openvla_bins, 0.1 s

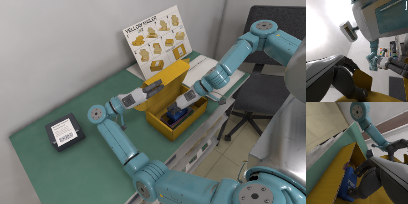R 113 32 800, -19 38 91, -88 34 -32, 45, tips 13 17 124, 22 77 125, 4 77 125. L 7 -52 681, 65 -43 63, -57 28 78, 55, tips 12 -10 124, 22 -80 125, 4 -80 125. Base. Camera 1471, -6 -68 -73

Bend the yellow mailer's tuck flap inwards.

128 128 128 128 128 128 120 129 128 128 128 128 128 128 128 128 119 129 118 118 135 115 142 130 126 128 128 128 128 128 128 128 128 128 128
